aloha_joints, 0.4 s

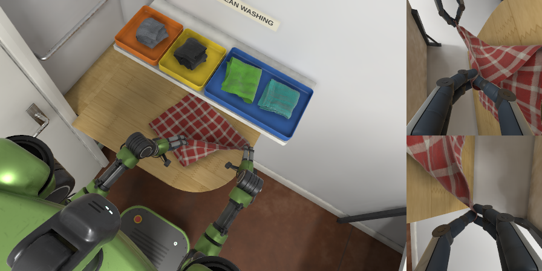R joints 3 -3 111 9 -83 -20, 606 -183 151, 88 28 -39, 37 13 92, 0, tips 0 -5 146, 12 6 148, -12 4 146. L joints -12 -16 124 11 -82 -22, 490 62 151, 76 -53 -39, -32 22 -92, 0, tips 0 5 146, 12 -3 148, -12 -5 148. Torso joints 665. Base. Camera 115 -107 1284, 36 9 -93, 51 -85 11
[-0.212, -0.285, 2.159, 0.183, -1.431, -0.378, 0.00, 0.000, 0.005, 0.146, 0.012, -0.003, 0.148, -0.012, -0.005, 0.148, 0.047, -0.050, 1.943, 0.158, -1.444, -0.350, 0.00, 0.000, -0.005, 0.146, 0.012, 0.006, 0.148, -0.012, 0.004, 0.146, 0.665, 0.000, 0.000, 0.000]

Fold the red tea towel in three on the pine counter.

[0.062, -0.167, 2.211, 0.393, -1.655, -0.716, 0.00, 0.000, -0.013, 0.137, 0.012, 0.013, 0.140, -0.012, 0.010, 0.140, -0.141, -0.114, 2.159, -0.021, -1.504, 0.024, 0.00, 0.000, 0.013, 0.137, 0.012, -0.012, 0.140, -0.012, -0.008, 0.141, 0.665, 0.000, 0.000, 0.000]
